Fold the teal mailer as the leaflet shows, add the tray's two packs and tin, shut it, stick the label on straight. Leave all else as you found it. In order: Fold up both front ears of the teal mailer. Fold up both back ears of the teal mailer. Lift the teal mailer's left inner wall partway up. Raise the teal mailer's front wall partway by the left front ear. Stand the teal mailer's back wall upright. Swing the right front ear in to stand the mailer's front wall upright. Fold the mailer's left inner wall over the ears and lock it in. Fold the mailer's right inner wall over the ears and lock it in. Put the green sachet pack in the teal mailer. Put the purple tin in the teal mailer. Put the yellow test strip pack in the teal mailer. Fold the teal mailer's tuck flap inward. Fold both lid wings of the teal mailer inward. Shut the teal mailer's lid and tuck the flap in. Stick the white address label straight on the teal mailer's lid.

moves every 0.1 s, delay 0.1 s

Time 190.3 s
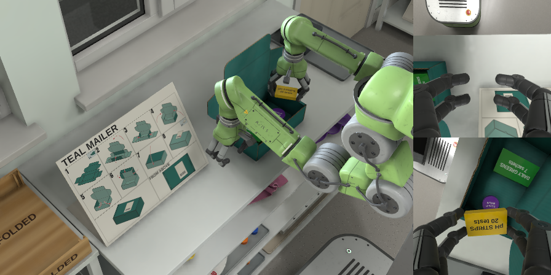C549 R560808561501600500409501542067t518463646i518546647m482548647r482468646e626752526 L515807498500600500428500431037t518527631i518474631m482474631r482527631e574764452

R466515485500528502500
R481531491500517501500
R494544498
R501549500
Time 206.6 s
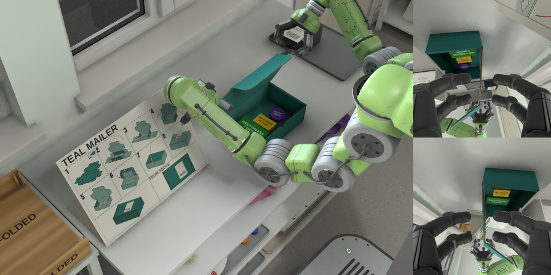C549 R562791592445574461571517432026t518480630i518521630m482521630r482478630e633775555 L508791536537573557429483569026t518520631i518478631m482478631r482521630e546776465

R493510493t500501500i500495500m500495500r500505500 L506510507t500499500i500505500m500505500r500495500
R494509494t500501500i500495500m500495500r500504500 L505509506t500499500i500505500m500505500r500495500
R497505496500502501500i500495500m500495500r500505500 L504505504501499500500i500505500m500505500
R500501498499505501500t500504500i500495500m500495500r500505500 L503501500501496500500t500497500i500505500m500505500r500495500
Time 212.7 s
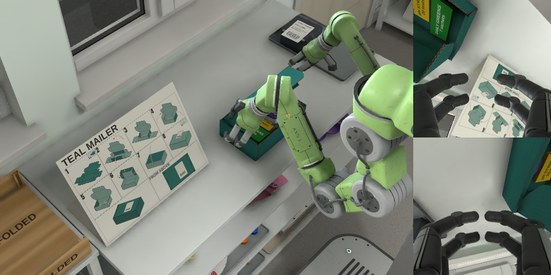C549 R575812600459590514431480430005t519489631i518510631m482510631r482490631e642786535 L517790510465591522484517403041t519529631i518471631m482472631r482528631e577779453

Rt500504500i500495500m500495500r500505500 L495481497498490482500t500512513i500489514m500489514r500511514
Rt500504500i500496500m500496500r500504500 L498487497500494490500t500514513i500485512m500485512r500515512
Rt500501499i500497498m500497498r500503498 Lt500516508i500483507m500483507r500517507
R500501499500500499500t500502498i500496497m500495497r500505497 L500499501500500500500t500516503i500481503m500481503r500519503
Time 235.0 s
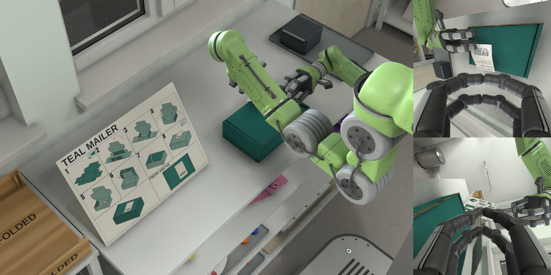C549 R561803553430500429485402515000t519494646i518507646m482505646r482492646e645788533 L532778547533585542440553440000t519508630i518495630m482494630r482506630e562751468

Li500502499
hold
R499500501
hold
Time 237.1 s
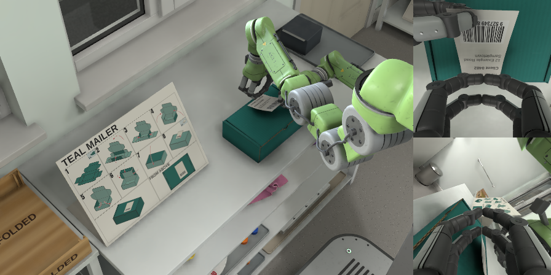C549 R562807552428500430465413536000t519494646i518507646m482505646r482492646e646787532 L539813567501600499429500430000t519508630i518495630m482494630r482506630e567753495

hold
hold
hold
Rt500503499
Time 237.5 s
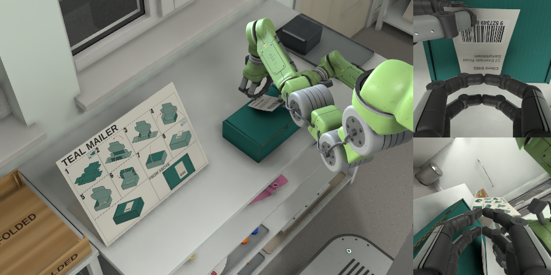C549 R562807552428500430465413535000t519494646i518507646m482505646r482492646e646787532 L539813567500600500429500430000t519508630i518495630m482494630r482506630e568753495

L499499499
hold
hold
hold
R500499497 L501503499
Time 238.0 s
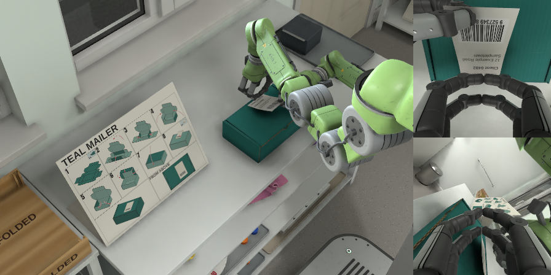C549 R562807552428500430465413535000t519495646i518507646m482505646r482492646e646787532 L539813567500600500429500430000t519508630i518495630m482494630r482506630e567753495

R501499495 L501507499
R501499495 L501508498
R501500496t500502499i500497499 L501509498
R501500497 L501511498
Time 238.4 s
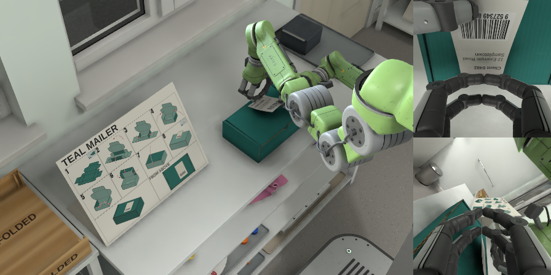C549 R562807550428501430465413535000t519495646i518507646m482505646r482492646e647787530 L539816567500600500429500430000t519508630i518495630m482494630r482506630e568755495

L501513498
L501512498r500499499
L501509498
L501508498
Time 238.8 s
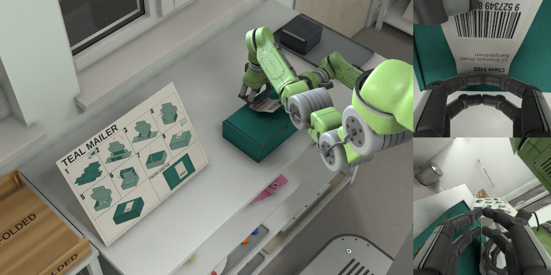C549 R562807550428500430465413535000t519495646i518508646m482505646r482492646e647787530 L539822567500600500429500430000t519508630i518495630m482494630r482507630e568757495

L501509498t500497498i500505497m500505497r500495497
Lt500493497i500510494m500511493r500489493
Lt500490495i500515491m500516489r500484489
R500499499 L501507497t500490496i500514492m500516490r500484490
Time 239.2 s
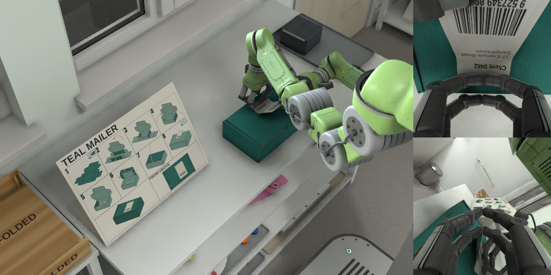C549 R562807550428501430465413535000t519495646i518508646m482505646r482492646e647787530 L539823567500600500429500430000t519507628i518496628m482494629r482506629e568757495

hold
hold
Rt500500499i500499499m500499499r500503499 Li500515492m500516490
Rt500495500i500503500m500503500r500499500 Lr500484490
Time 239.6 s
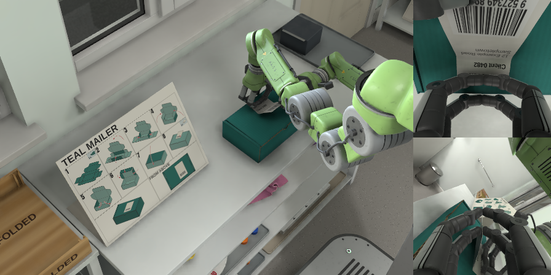C549 R562807550428501430465413535000t519494646i518508646m482505646r482492646e647787530 L539823567500600500429500430000t519507628i518496628m482495629r482505629e568757495

R501499499t500493501i500506501m500505501r500497501
Rt500494501i500505501m500505501 Lt500490496m500517490r500483490
Rr500498500
Rt500497500i500503500m500504500r500496500
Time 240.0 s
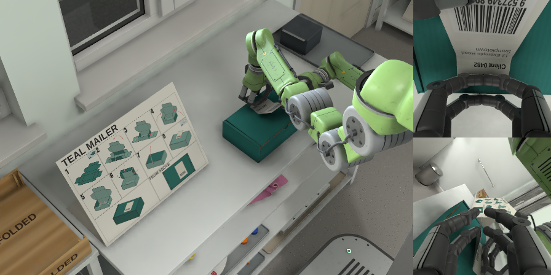C549 R563807550428500430465413535008t519488647i518512647m482510647r482489647e647787530 L539823567500600500429500430000t519507628i518496628m482495630r482505630e568757495

R500499500t500497500i500503500m500504500r500495500 Lm500517489
Rt500498500r500495500
Ri500501500
Rt500501500
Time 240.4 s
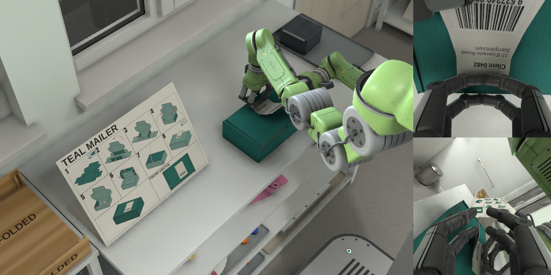C549 R563807550428500430465413535014t519485647i518515647m482514647r482484647e647787530 L539823567500600500429500430000t519506628i518496628m482495630r482505630e568757495

R503500497i500499500
R506500494
R507500493r500501500
R507500492r500502500
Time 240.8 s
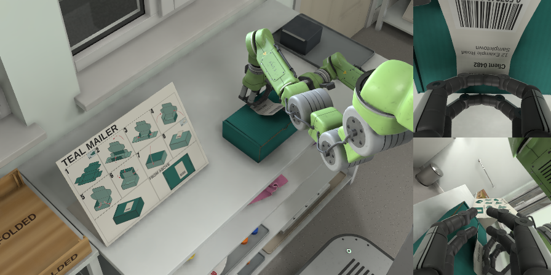C549 R564807549428501430465413535013t519486647i518515647m482514647r482483647e649788528 L539823567500600500429500430000t519506628i518496628m482495630r482505630e568757495

R508500491501500501500
R510501490
R511501490502500501500r500501500
R510500490502500502500
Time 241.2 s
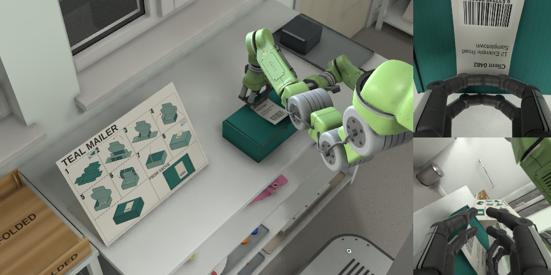C549 R568807545428501431466413534012t519486647i518514647m482514647r482485647e652789523 L539823567500600500429500430000t519506628i518496628m482495630r482505630e568757495

hold
R501500498
hold
hold
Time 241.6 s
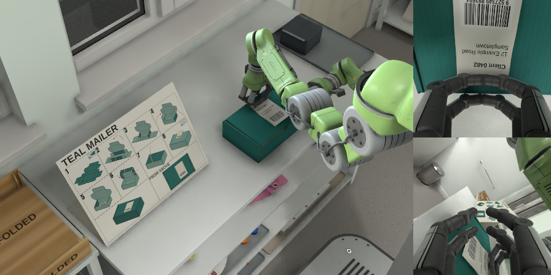C549 R570807543428501431467412533012t519486647i518514647m482514647r482485647e653790521 L539823567500600500429500430000t519506628i518496628m482495630r482505630e567757495

R505488509507501504500t500497500i500503500m500503500r500498500
R506478521516503508500
R493483535525510503500t500492500i500508500m500508500r500492500
R478492545530517495500t500498500i500502500m500502500r500497500 L501506497
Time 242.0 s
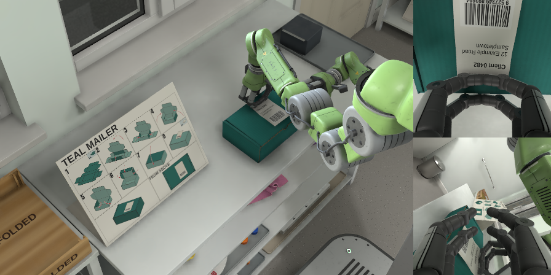C549 R571802549425507434474405519018t519483647i518517647m482517647r482484647e653789523 L539823567500600500429500430000t519506628i518496628m482495630r482505630e567757495

R476497551534518490500t500495500i500506500m500506500r500494500 L502498496t500495497i500509495m500511492r500489493
R482498555536516486500t500491500i500510500m500510500r500490500 L504491494t500499500i500501499m500502497r500497497
R493498556535513482500t500485500i500515500m500515500r500485500 L511489488t500507502i500490502m500491500r500508500
R505498555534509479500t500483500i500517500m500517500r500483500 L519493480t500508501m500491500r500509500
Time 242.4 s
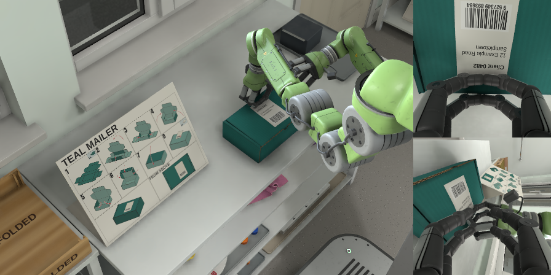C549 R563802574418546467459411479036t519473647i518526647m482526647r482474647e650786528 L540821566500600500429500430000t519507629i518495629m482494630r482506630e569758492

R518498552531504474500t500483500i500518500m500518500r500482500 L523497475t500506501i500492501r500508501
R528498546528501470500t500483500i500518500m500518500r500482500 L523500476r500504501
R541499529522496467500t500483500i500519500m500519500r500482500 L516506483
R552500512516493466500t500483499i500518499m500518499r500482499 L509511491
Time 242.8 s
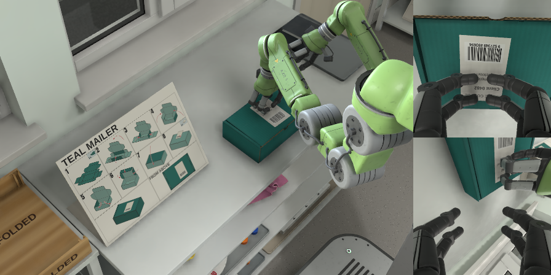C549 R573803596443582498430450449080t519451647i518548647m482548647r482452647e644780536 L550820556500600501429500430012t519514631i518486630m482486630r482514630e575762482

R556501495509491468500t500483499i500518499m500518499r500482499 L504512496
R555502482504490471500t500485500i500517499m500517499r500482499 L502508497
R553502475500490474500t500491501i500512500m500512500r500488500 L504500494
R548502474498491478500t500494500 L507494491m500499501
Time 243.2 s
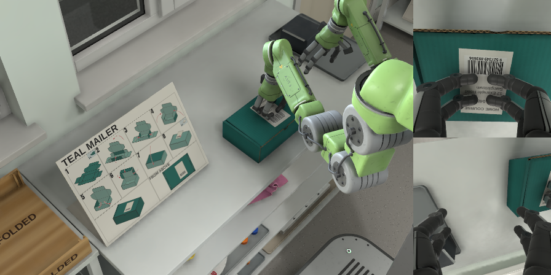C549 R598804593483598504425489435125t519429647i518571646m482571646r482429646e646775531 L551823555500600501429500430013t519514630i518486630m482486630r482514630e576764481

R529501482498495486500 L509496489e505505492
R510500492 L510503488
R502501498499499498500 L507509492
R500501499 L502509497
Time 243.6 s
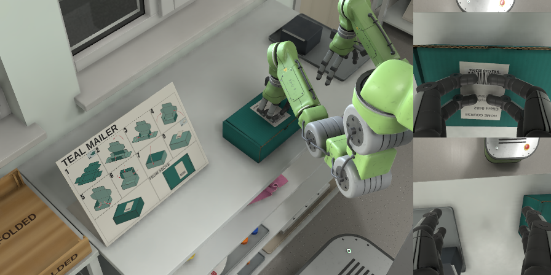C549 R608804587499600501428500431126t519425646i518574647m482574647r482426647e648770527 L555823551500600500429500430013t519515631i518486630m482486630r482514630e578766477

L501508499
R500500499
Lm500499502
Li500499501r500500502
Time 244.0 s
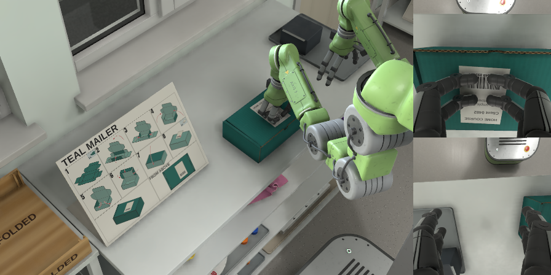C549 R608804587499600501428500430126t519425646i518574647m482574647r482426647e648770527 L555823551499600501429500430012t519514630i518486630m482486629r482515629e578766477

L500506498
L500496498t500501501
L500484498t500504501i500496501m500495502r500504502
L498474495
L494471487t500502500i500498500m500498500r500502500
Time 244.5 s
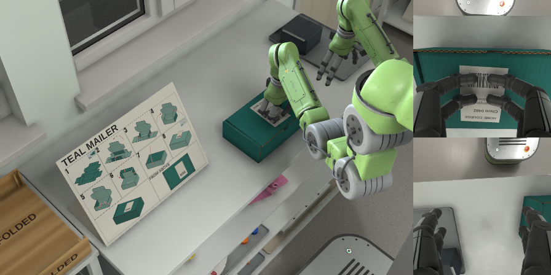C549 R608804587500600500428500430126t519425646i518574647m482574647r482426647e648770527 L555819551500600500429500430017t519517631i518484631m482483631r482516631e578764477

L484479470t500506500i500494500m500494500r500506500
L474488456t500502499i500498499m500499499r500501499
L470493450t500506500i500494500m500494500r500506500
L469493449499501500500t500501500i500499500m500499500r500501500
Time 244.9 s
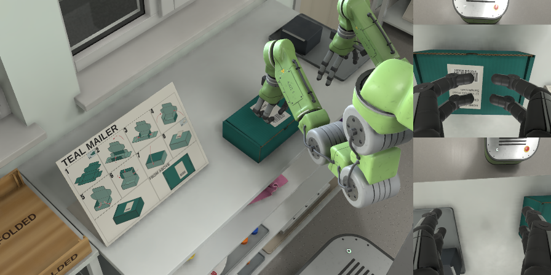C549 R608804587499600500428500430126t519425646i518574647m482574647r482426647e648770527 L547811537500600501429501430025t519521630i518480631m482479631r482520631e578763465

L469494449t500506501i500494500m500494500r500507500
L470494450t500501500i500498500m500499500r500502500e501503476
L470493450t500506500i500494500m500494499r500506499e501503479
L472494452499501500500t500509503i500490504m500490504r500510504e501502483
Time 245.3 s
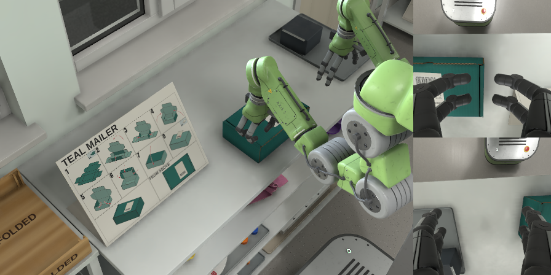C549 R608804587499600500428500430126t519425646i518574647m482574647r482426647e648770527 L533808515500600501428501430034t519525631i518475631m482475631r482525631e578764454

L483496469t500512508i500485511m500486510r500514510
Lt500515515i500484515m500484515r500516515
L499500499t500518512i500482511m500482511r500518511
L500500500t500518506i500483505m500482505r500517505
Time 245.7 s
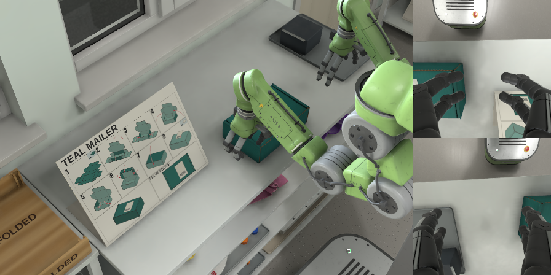C549 R608804587499600500428500430126t519425646i518574647m482574647r482426647e648770527 L527806505500600500428500431069t519542644i518457644m482457644r482543644e579764451

Lt500518501i500483501m500483501r500517501
Lt500517499i500483500m500483500r500517500
Lt500516500i500483500m500483500r500517500
Lt500511500
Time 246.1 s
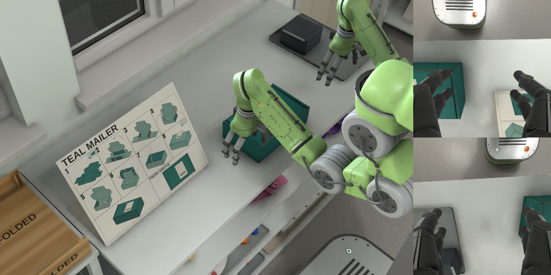C549 R608804587499600500428500430126t519425646i518574647m482574647r482426647e648770527 L527807505500600500428500431115t519566647i518434647m482435647r482565647e579764451

hold
Li500499500
hold
hold
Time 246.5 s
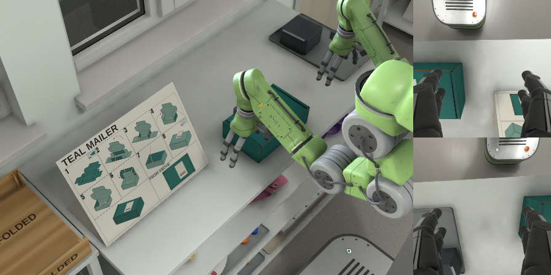C549 R608804587499600500428500430126t519425646i518574647m482574647r482426647e648770527 L527807505500600500428500431126t519574647i518426647m482426647r482574647e579764451

hold
hold
hold
hold
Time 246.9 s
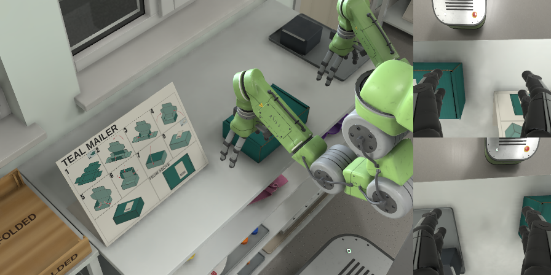C549 R608804587499600500428500430126t519425646i518574647m482574647r482426647e648770527 L527807505500600500428500431126t519574647i518426647m482426647r482574647e579764451

hold
hold
hold
hold
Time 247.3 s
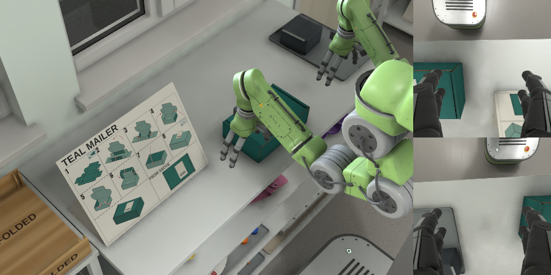C549 R608804587499600500428500430126t519425646i518574647m482574647r482426647e648770527 L527807505500600500428500431126t519574647i518426647m482426647r482574647e579764451

done
